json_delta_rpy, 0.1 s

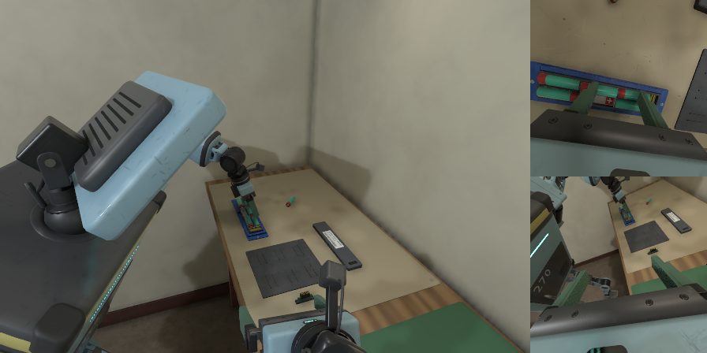R 465 -64 247, -29 82 -49, 96 27 -10, 110. L 371 530 47, 28 4 -96, 33 -94 6, 70. Base. Camera 455 -368 623, -4 90 -44, 100 3 -2

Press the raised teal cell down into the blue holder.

{"left": {"position": {"x": 1.0, "y": -1.9, "z": -2.6}}}
